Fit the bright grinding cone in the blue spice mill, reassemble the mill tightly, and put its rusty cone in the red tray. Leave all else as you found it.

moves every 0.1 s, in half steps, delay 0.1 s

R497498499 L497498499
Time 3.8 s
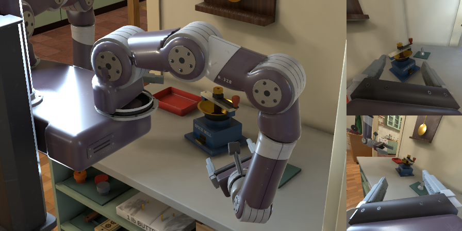C527 R531673545490507599590458513094e543600483 L488679644599508487486531406094e430605651

B500505500
B502518499
B503534498
B504545497
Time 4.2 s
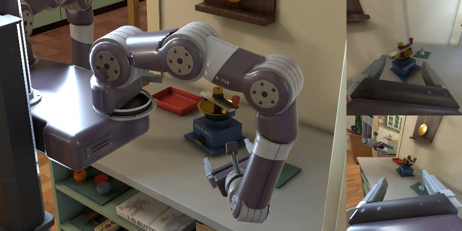C527 R529673547490507599590458512094e541600485 L486678646599508487485532406094e427605653

B505548497
B504542498
B503529499
B501513499
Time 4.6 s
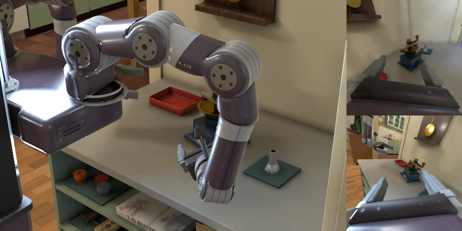C527 R514672561490508599590458512094e527600498 L471679661599507487485531406094e415605666

hold
hold
hold
hold
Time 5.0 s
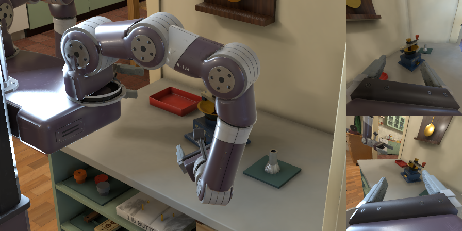C527 R514673560491507599590458512094e525601499 L472678660599508486485532406094e413605668

R494494506
R499480513499500503500
R506464524499502506500
R514450548497504509500
